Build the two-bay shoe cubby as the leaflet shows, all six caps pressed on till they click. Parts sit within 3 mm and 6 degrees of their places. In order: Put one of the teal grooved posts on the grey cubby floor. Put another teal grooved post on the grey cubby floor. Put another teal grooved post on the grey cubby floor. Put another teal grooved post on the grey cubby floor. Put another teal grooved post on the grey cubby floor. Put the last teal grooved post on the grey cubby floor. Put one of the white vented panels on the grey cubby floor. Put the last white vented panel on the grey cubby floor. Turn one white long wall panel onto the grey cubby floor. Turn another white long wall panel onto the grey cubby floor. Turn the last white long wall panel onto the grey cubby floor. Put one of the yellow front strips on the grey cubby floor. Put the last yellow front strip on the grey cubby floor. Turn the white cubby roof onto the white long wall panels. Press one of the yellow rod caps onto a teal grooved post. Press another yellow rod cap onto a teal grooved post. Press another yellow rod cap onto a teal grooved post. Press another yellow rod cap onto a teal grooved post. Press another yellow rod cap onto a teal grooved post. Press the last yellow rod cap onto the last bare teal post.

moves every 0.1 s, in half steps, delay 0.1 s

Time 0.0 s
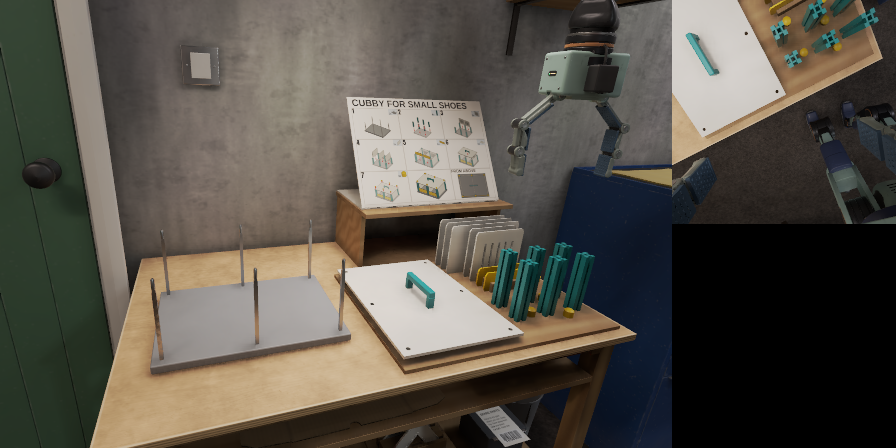C519 R592528414500600501599500512138e651420362

hold
B500501500
B500503501
B501507502
B501510503
B501513504
B501516505
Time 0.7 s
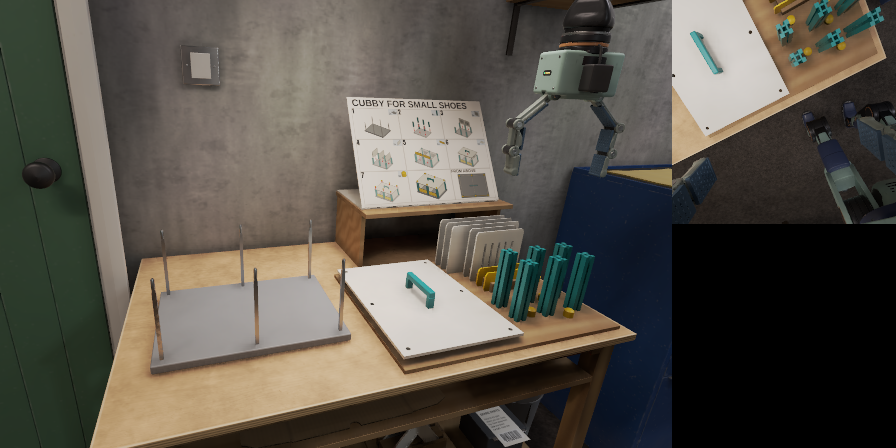C519 R588528413500600501599500513138e647420362

B502520506
B502523507
B502525508
B502527509
B503530509
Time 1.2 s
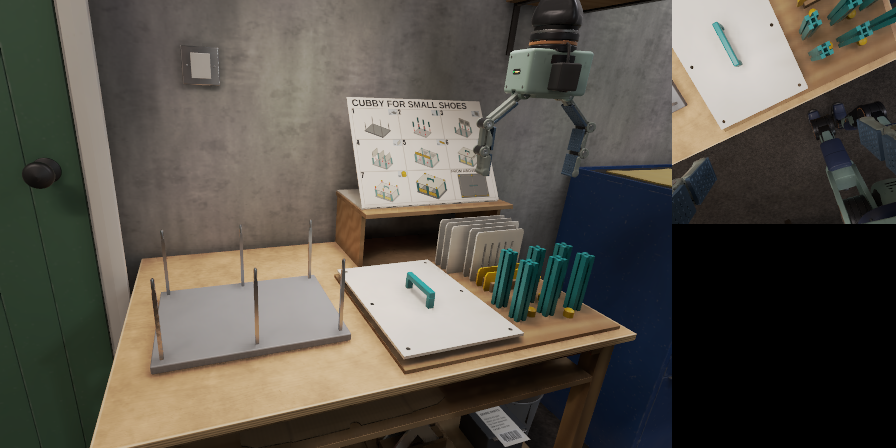C519 R574528411500600501599500515138e634420361

B503532510
B503534511
B503535511
B503537511
B503538511
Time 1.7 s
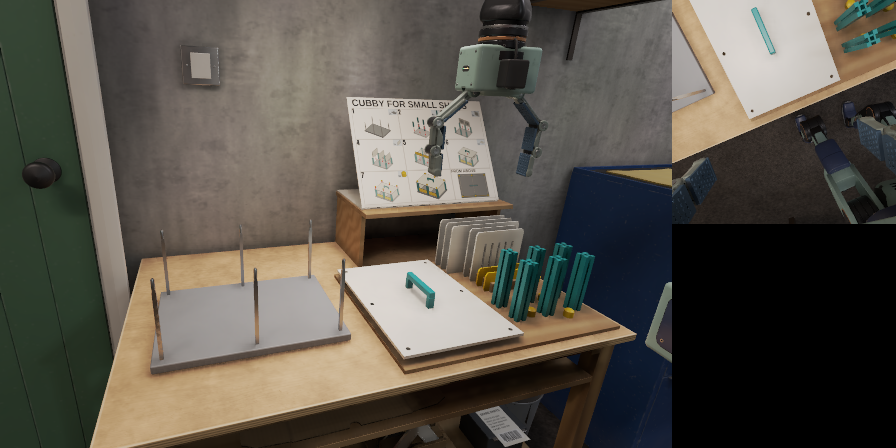C519 R551528406500600501598500520138e614420359

B503538512
B503539512
B503540512
B503539512
B503539512
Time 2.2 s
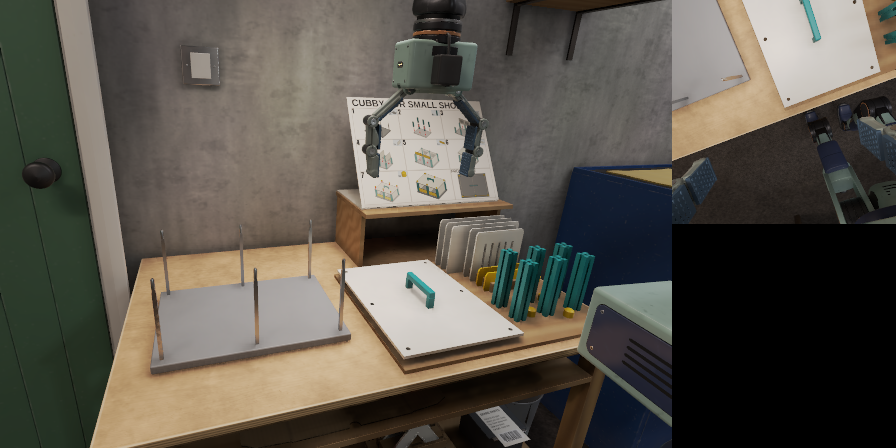C519 R528528400500600501597500524138e591420355

B503537512
B503536511
B503535511
B503534511
B503532510
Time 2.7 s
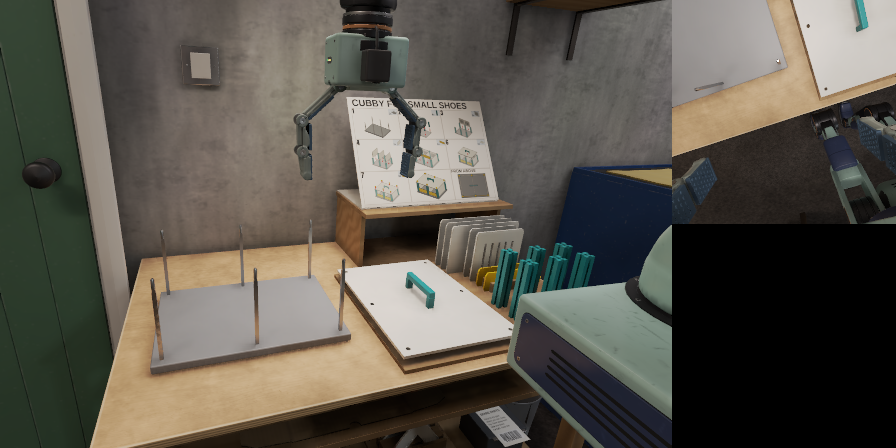C519 R503528393500600501596500528138e570420351

B502530509
B502529509
B502526508
B502523507
B502520506
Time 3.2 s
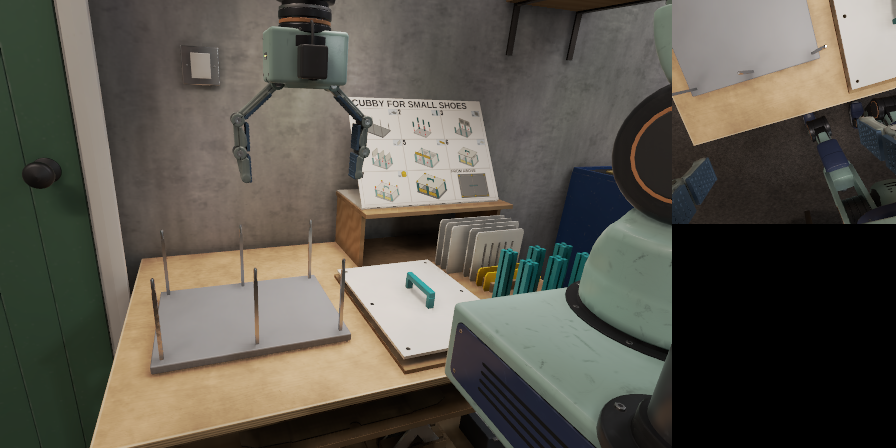C519 R488528387500600501595500531138e555420347

B502517505
B501514504
B501511504
B501508503
B501505501
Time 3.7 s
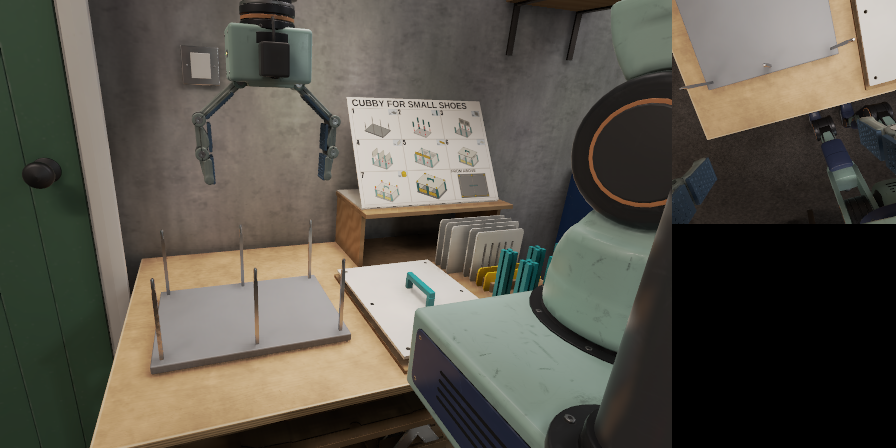C519 R478528384500600501594500533138e547420345

hold
hold
R523498510500500500460
R545498520500500500460
R568508530500500500460
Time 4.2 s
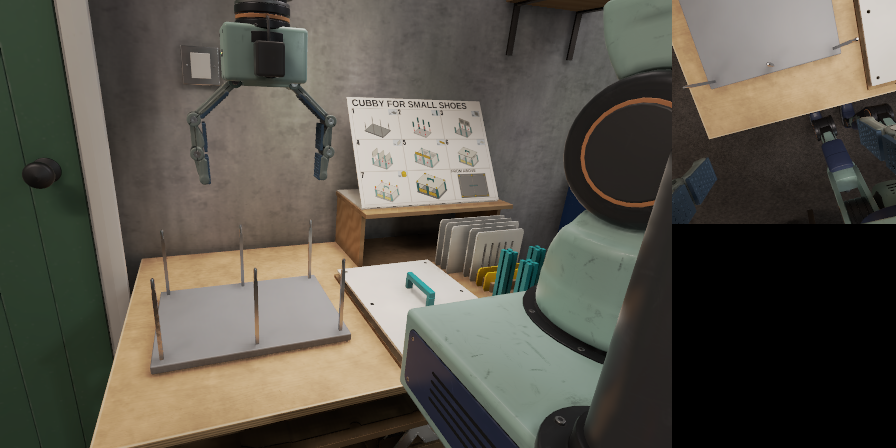C519 R483528386500600501594500533130e549419343

R584518537500500500460
R592526541500500500460
R595530541500500500460
R592532541500500500460
R594532543499500498470
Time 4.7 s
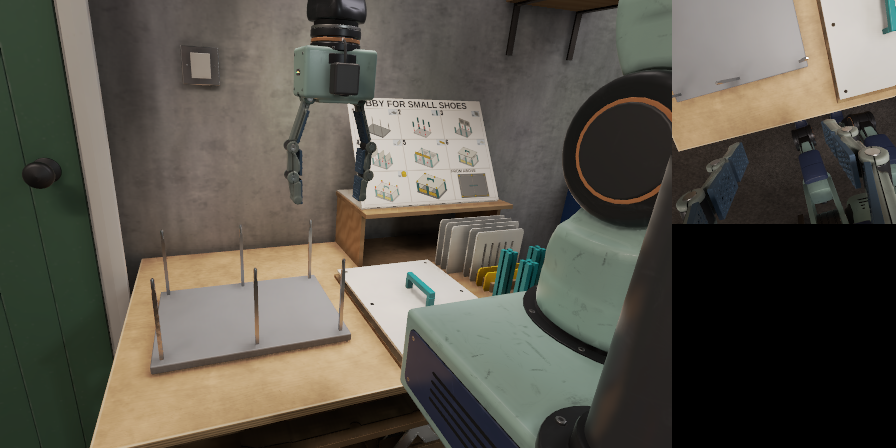C519 R505534395499600501594501533067e555418340

R592532541
R592534541
R594534543
R592534541
R592534541
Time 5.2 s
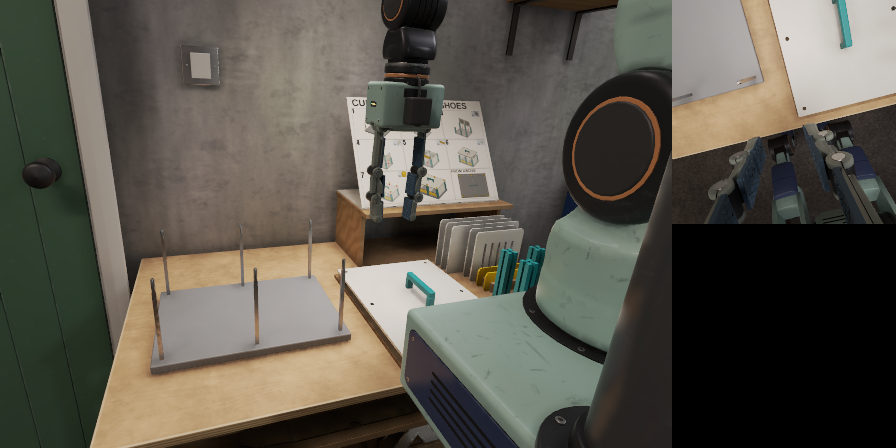C519 R530544407499600500594501533044e558418345

R591534542
R592534541
R592534541502502499500
R592534541
R592534541
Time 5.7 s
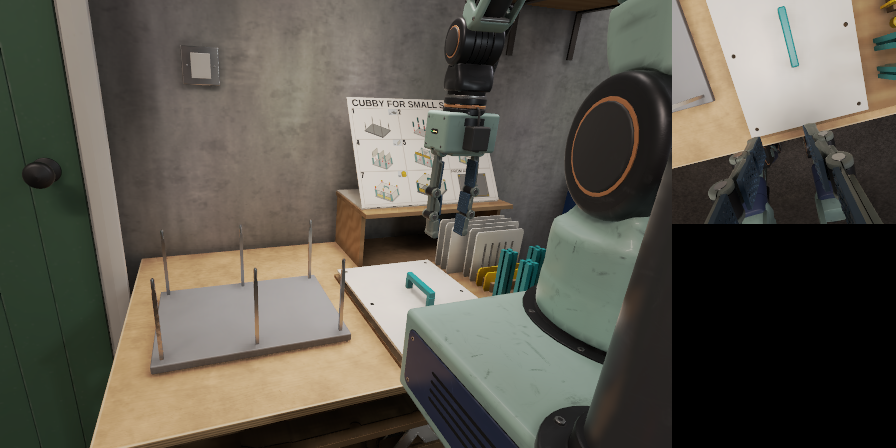C519 R556553417499600500595501533044e563422357

R591532542
R592532541
R594532543
R591532542503500500500
R590530541
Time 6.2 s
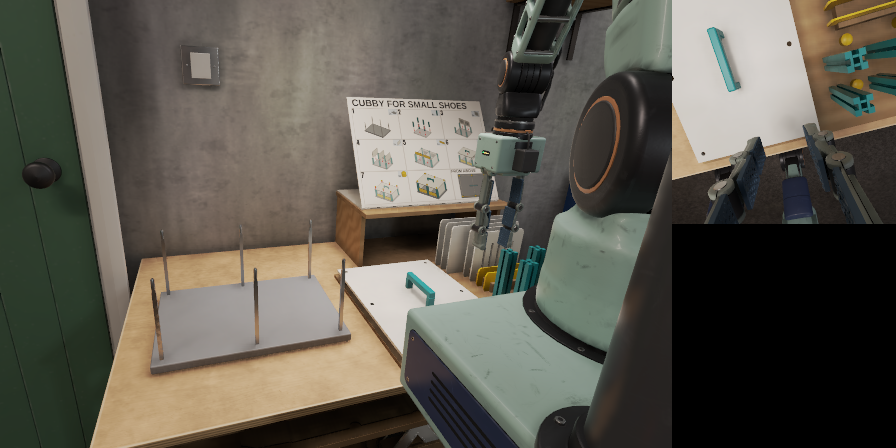C519 R584563430499600500595501533044e573429371

R584526537
R571520530
R549514522
R523506510
R507502502
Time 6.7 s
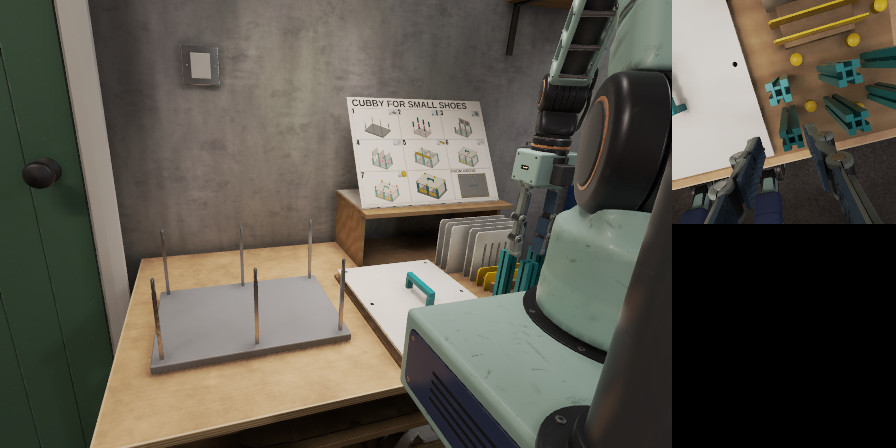C519 R600568437499600500595501533044e581435378

hold
R498500501
R500502500
R501512494499498498500
R501522489
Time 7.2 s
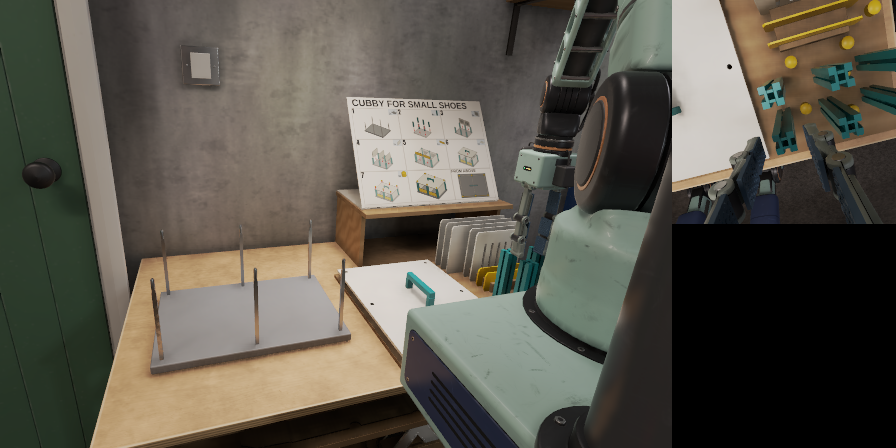C519 R600568437500600501594500533044e581435379

R501530492
R500534497
R500536500
R500532500
R499518498
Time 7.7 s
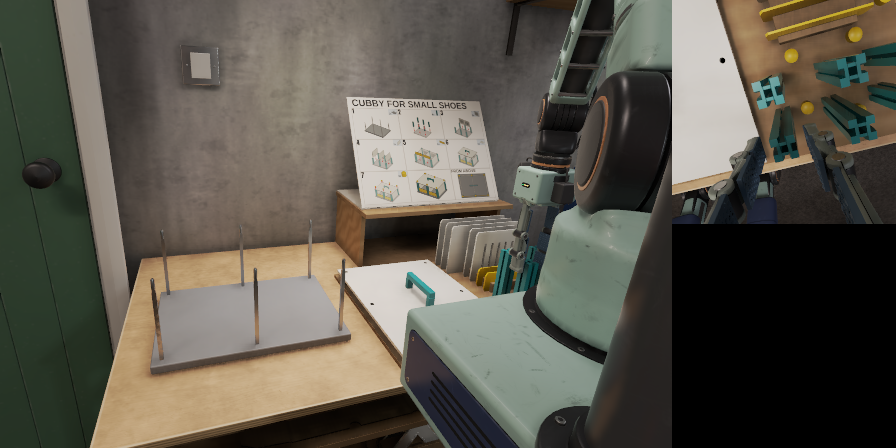C519 R600577435500600500594500534044e583439383

hold
hold
R500500500502500499460
R500500500502500499460
R500500500500500500460
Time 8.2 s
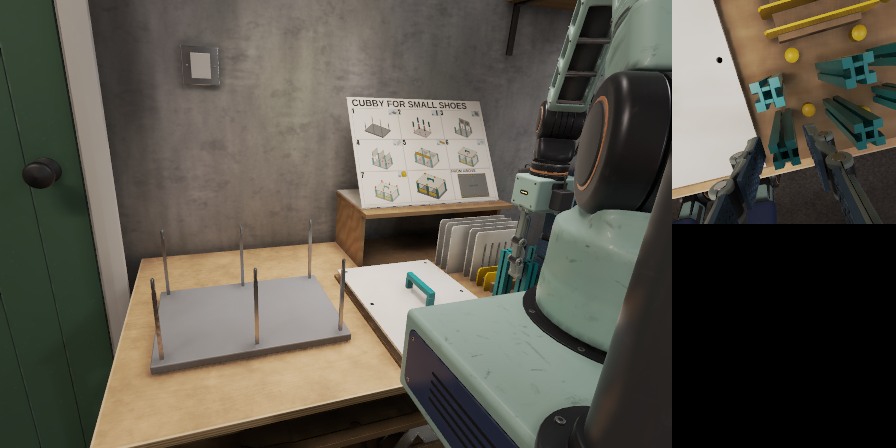C519 R600578435501600501594499534032e583439384

R500500500498500501468
hold
R500500500
R500500497
R506500488
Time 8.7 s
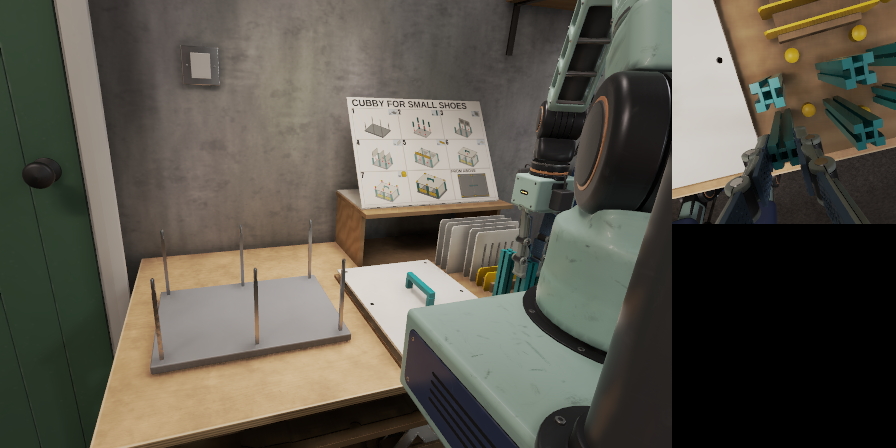C519 R600578435500600500594500534023e583439384

R510500474
R516500459
R518500449
R520500442
R518500452
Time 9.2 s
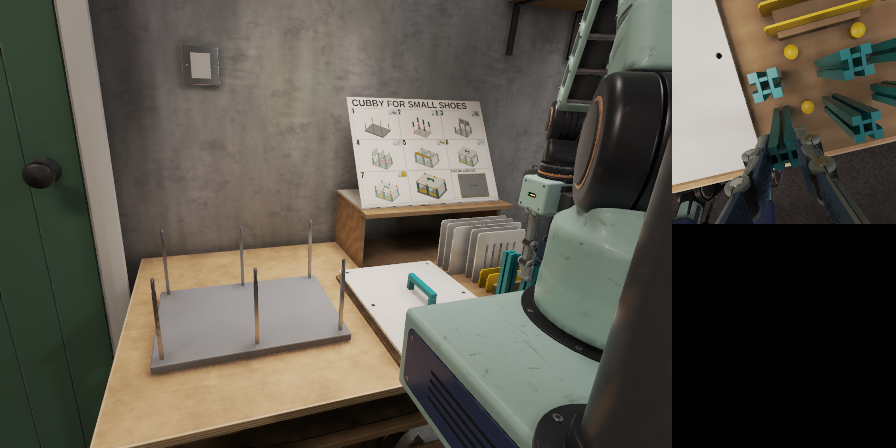C519 R602578429500600502594499534023e585436379

R508500478496500498500
R502500496
R500500500
hold
hold
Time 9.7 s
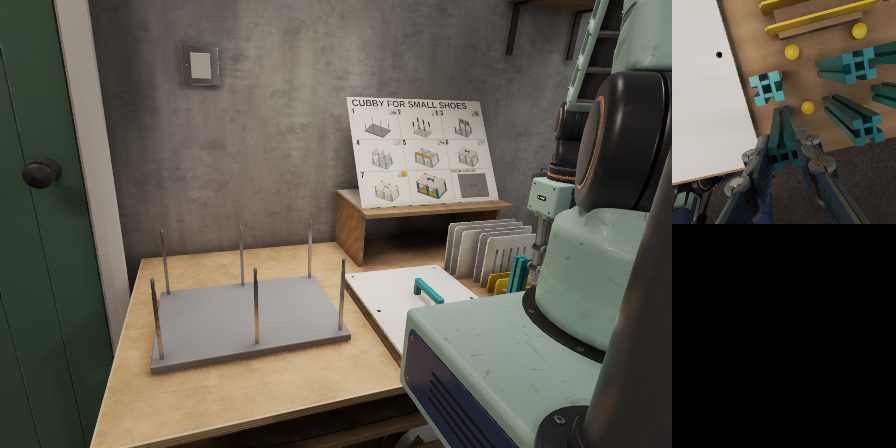C519 R603578426501600501594499534023e585436379

R502500499
R500496500
R500476500
R497448500
R483424498
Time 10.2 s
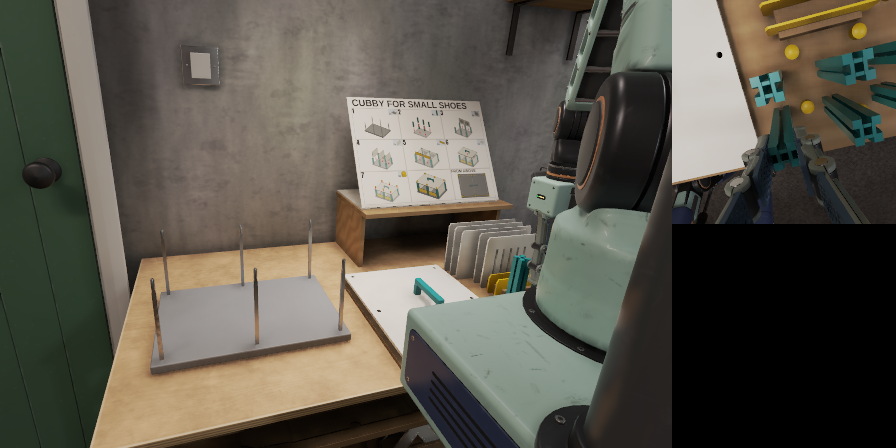C519 R603575426501600500594499534023e583433376

R464418493
R437426489
R415442487497500500500
R403456486
R401462483
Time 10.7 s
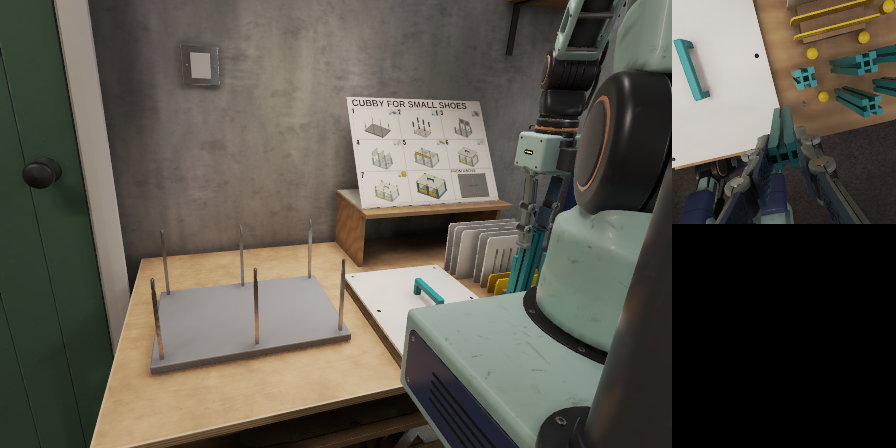C519 R588556423501600500594499534023e571424362

R401464483
R401466483498500501500
R399470484
R397472481
R398472482498500501500
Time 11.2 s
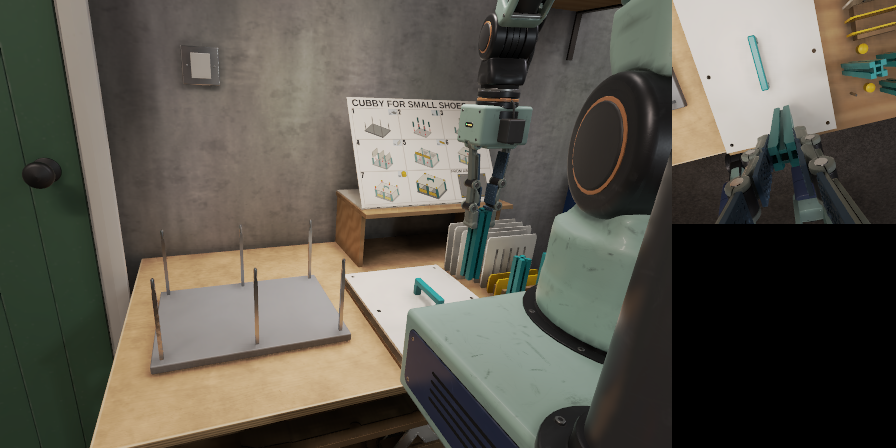C519 R560547419502600500594499533023e562420352

R397472483496500501500
R397476483
R397478483
R395478482
R395480482498500501500
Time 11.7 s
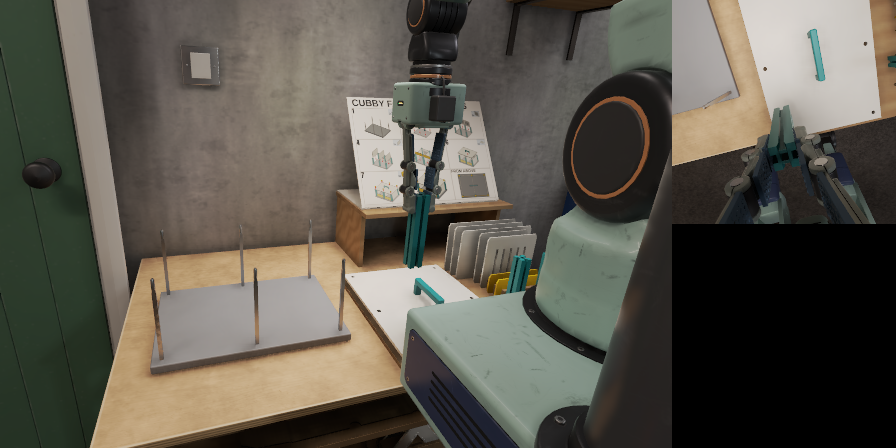C519 R532540414502600498594499533023e557419349

R394482483
R394484483
R395488482498500501500
R395490482e474514531
R395492482498500501500
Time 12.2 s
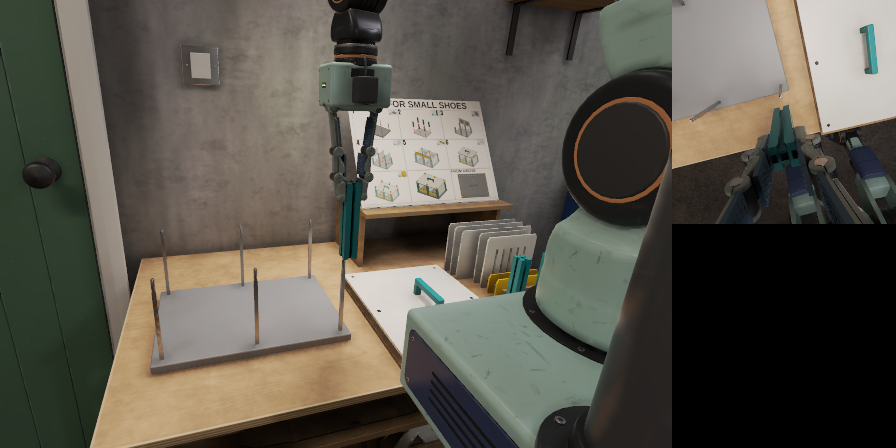C519 R503535409502600497594499533023e549422355

R395494482
R397498483
R404502483498500501500
R422506486
R444508491
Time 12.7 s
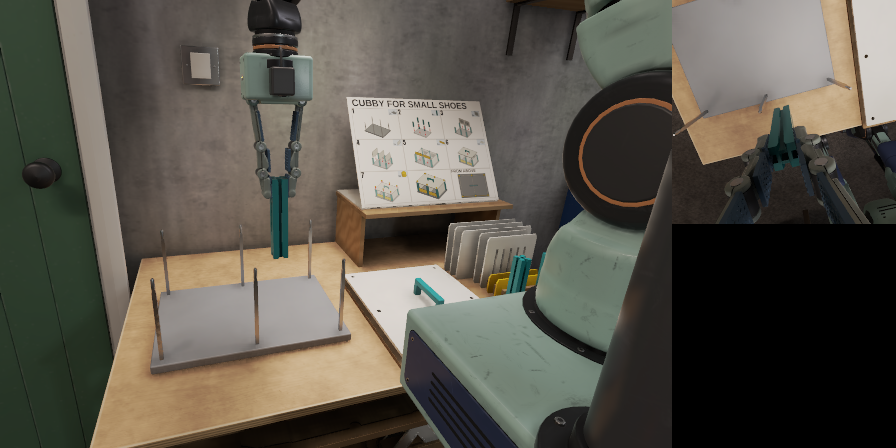C519 R475535405502600495594499533023e538428363

R472504497
hold
R502500499
hold
R500500500
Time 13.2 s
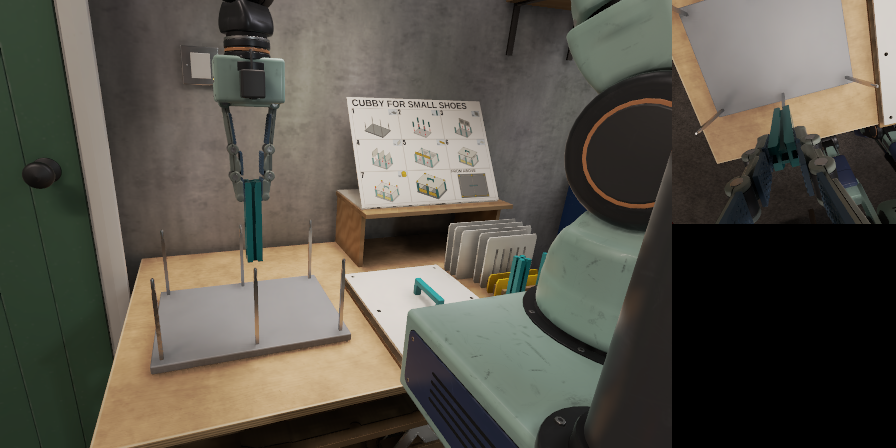C519 R470536404501600496594500533023e536429364

hold
R501504502
R501514502
R501522502
R501524502
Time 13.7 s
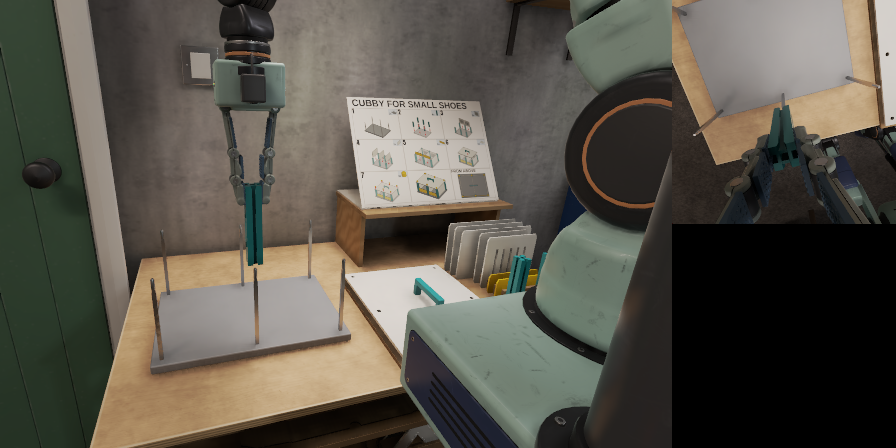C519 R470538404501600495594500533023e535430365

R500524500501502502500
R500526500
R500530500
R500536500
R500548500
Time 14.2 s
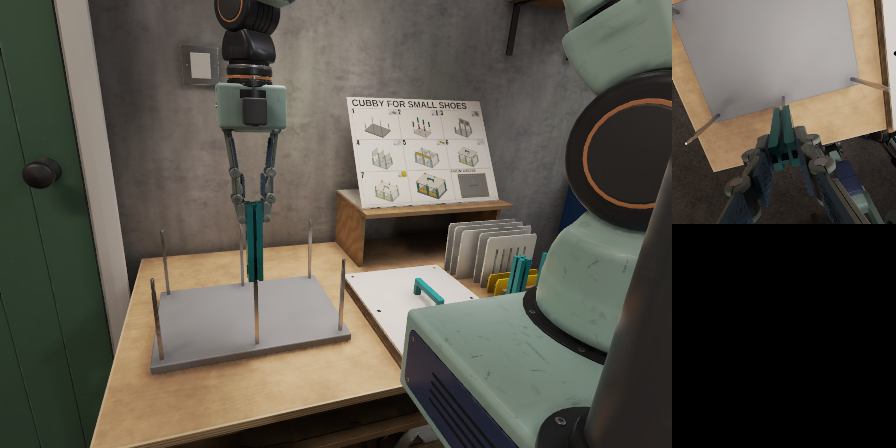C519 R470548404501600496595501533023e533431368

R500564500
R500574500
R500580500
R500580500
R500576500
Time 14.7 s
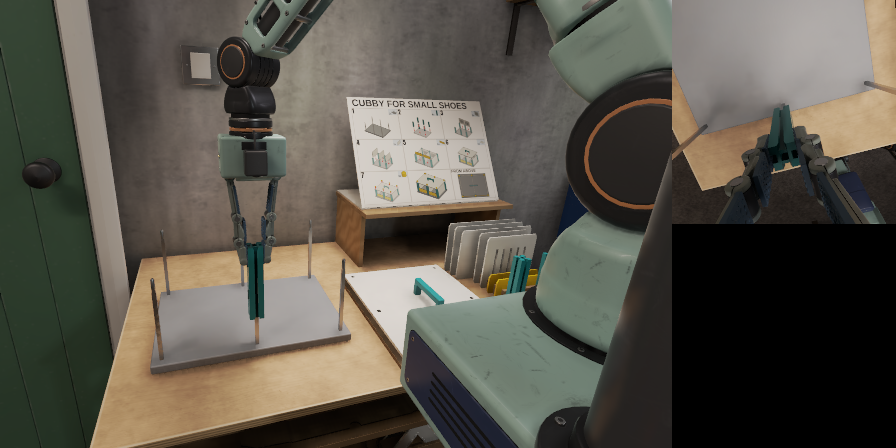C519 R470567404501600496595500533023e526439375

R500562500
R500546500
R500528500
R500512500
hold
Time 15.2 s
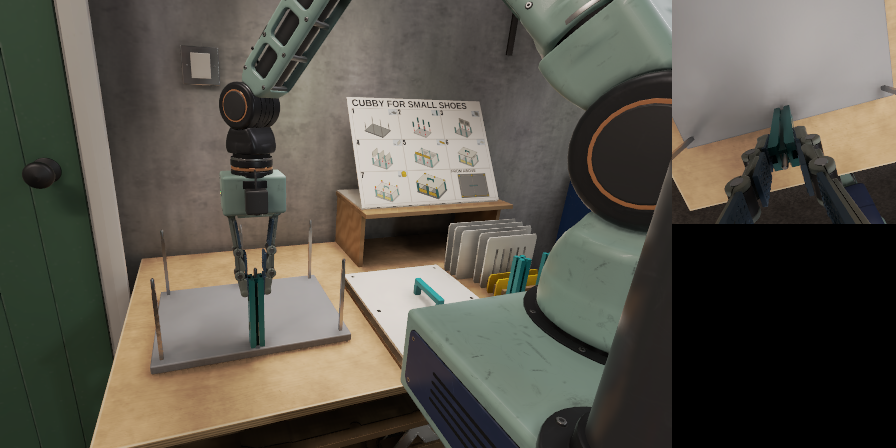C519 R470576404501600496595501533023e522444378

hold
R500492500
R500472500
R500454500e521480491
R500448500
R501452502
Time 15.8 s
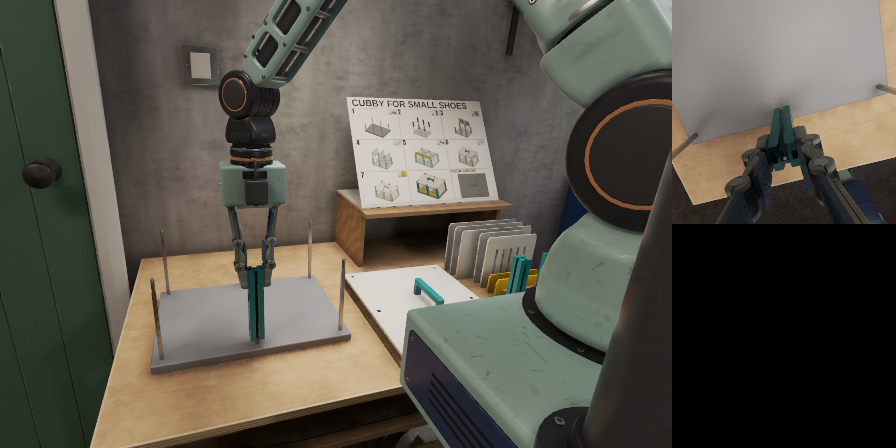C519 R470570404501600496595501533023e526440376

R500454500
R500452500
R500452500
R498452501
R498452501
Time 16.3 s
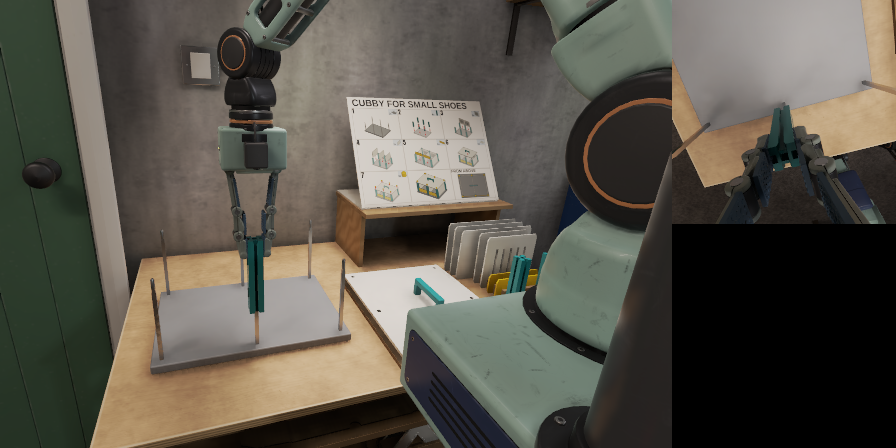C519 R470555404501600496595501533023e531434371

R500454500
R500454500
R500452500
R500452500
R500456500
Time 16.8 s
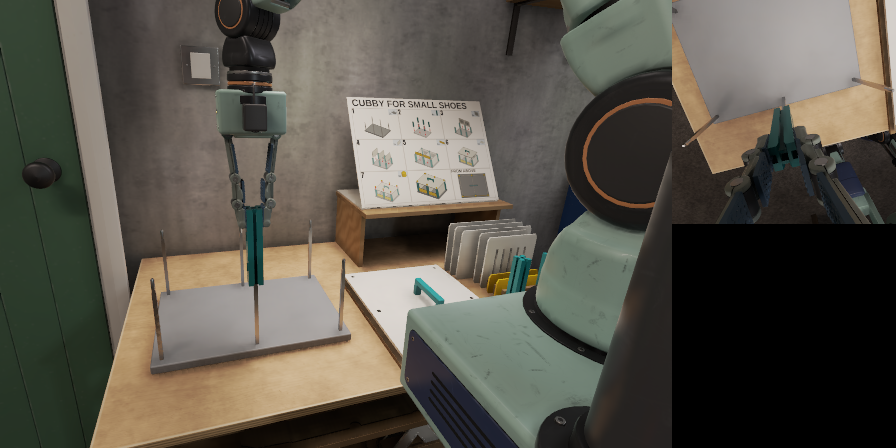C519 R470542404501600496595501533023e535430366

R500462500
R500476500
hold
hold
hold
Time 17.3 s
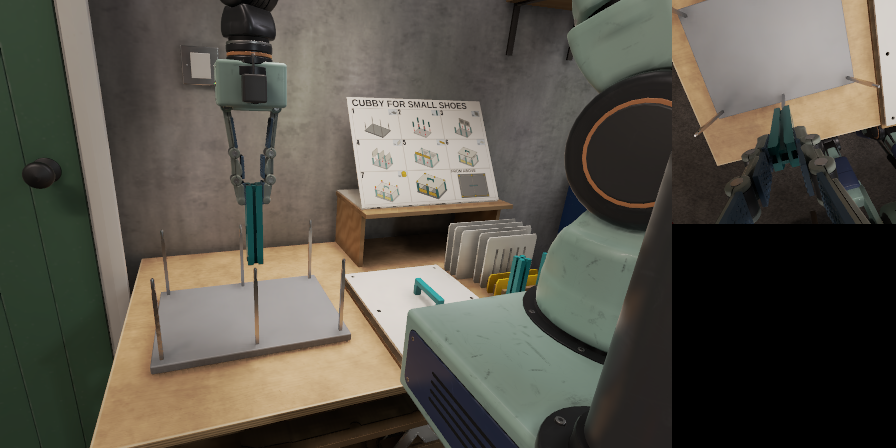C519 R470537404501600496595501533023e536429364

hold
R500510500
R500520500500498500500
R500524500
R500522500
R500524500
